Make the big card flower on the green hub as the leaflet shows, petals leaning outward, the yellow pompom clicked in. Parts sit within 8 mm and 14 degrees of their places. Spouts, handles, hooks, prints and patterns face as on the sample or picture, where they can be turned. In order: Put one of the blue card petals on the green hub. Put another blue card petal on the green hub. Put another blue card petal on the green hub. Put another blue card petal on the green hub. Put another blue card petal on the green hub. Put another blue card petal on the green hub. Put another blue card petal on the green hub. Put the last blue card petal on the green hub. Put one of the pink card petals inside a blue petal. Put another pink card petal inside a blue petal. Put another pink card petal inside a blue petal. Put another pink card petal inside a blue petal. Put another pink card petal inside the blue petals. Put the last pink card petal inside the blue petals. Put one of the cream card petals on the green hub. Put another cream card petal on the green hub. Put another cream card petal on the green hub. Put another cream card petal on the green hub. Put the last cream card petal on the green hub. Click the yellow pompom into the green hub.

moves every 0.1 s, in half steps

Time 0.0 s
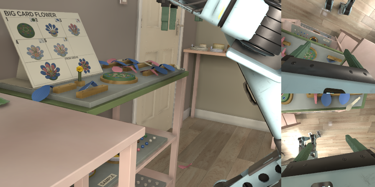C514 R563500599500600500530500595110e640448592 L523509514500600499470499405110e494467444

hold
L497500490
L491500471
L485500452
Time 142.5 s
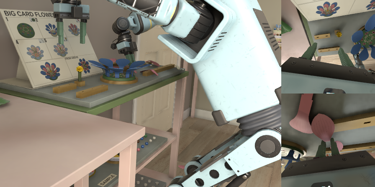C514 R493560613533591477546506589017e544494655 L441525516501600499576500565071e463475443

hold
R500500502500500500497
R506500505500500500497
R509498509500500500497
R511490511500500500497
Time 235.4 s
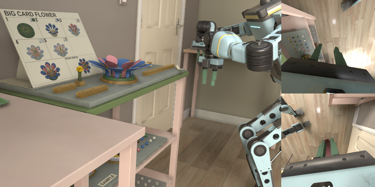C514 R593561715499600501405499531015e630525781 L585574609501600500561499421040e612529538

R496438498500536500500e481442504 L498450500500538500500
R496438498500536500500e482444498 L498450500500536500500
R496436496500538498500e484436500 L496452500500538500500
R496436498500536498500e488436501 L496452500500538500500e486464501
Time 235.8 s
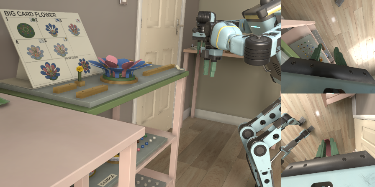C514 R592549714499600501416499554015e626511781 L584564609500600500539500408040e610524538

R496438498500536500500e492450499 L498452500500538500500e486454499
R496438498500536500500e494450497 L498450500500538500500e488458499
R496436498500536500500e494446497 L498452500500538500500e490456501
R496436498500536500500e498442496 L496452500500536500500e492458497
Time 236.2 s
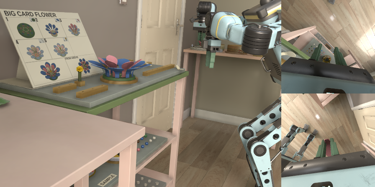C514 R591533714499600501436499577015e625499781 L584552609500600500507500400040e607514537

R496440498500534500500e500442496 L496450500500536500500e492460501
R496444498500534500500e501454494 L498450500500538500500e494456501
R498450498500532500500e503458494 L498452500500538500500e496460500
R498456498500528500500e504458496 L496452500500538500500e496460502
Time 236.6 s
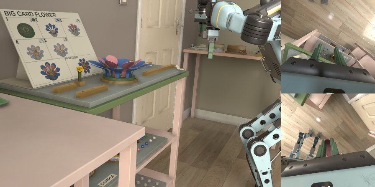C514 R591522713499600501457499590015e625488779 L583541609500600500479500402040e606505537

R498464498500524500500e504468496 L498450498498538498500e496460504
R498472498500522500500e502478496 L498450500498538500500e500450502
R498482500500518500500 L498452502500538500500e500456502
R498486500500514502500 L496452500500536500500e500462504
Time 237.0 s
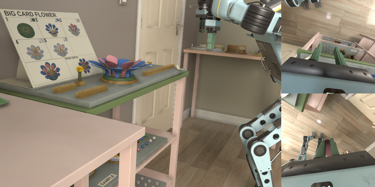C514 R590516713499600501472499596015e625483778 L582531609500600499452499413040e605495538

R500492500500510500500e500498500 L496454500500536500500e502462502
Re500498500 L498456500500536500500e504462502
L498462500500534500500
L498468500500532500500
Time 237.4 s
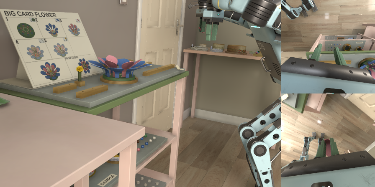C514 R590515713499600501475499597015e625482778 L582521609500600499430499429040e606488539

L498474500500526500500
L500480500500522500500
L500486500500520500500
L500488500500518500500
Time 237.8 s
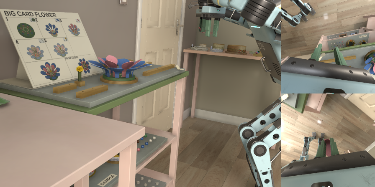C514 R590515713499600501475499597015e625482778 L581517609500600499419500442040e605487540

hold
hold
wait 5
L498500500
hold
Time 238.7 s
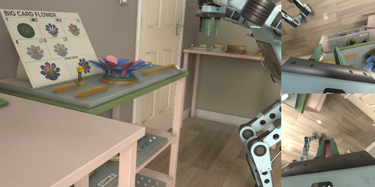C514 R590515713499600501475499597015e625482778 L581517609500600499418500443040e605487540

hold
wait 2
B501502499
B502505498
B503507498
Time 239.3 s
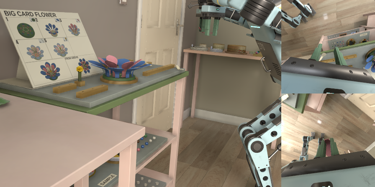C514 R590515713499600501475499597015e625482778 L581517608500600499417500444040e604487539

B504509497
B505511496
B506513495
B507515495
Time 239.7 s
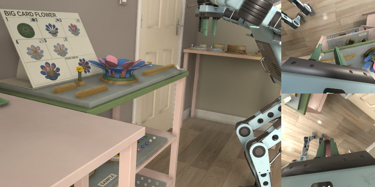C514 R588515709499600501476499597015e624482774 L578517605500600499417500445040e600487536

B508517494
B508519493
B509521492
L500500500 B510523492
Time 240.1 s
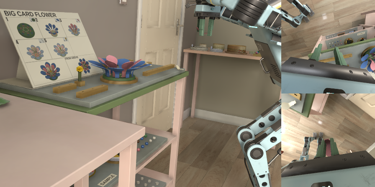C514 R585515704499600501478499598015e622482768 L572517599500600499416500446040e594487530

B512525491
B512526490
B513528490
B513530490
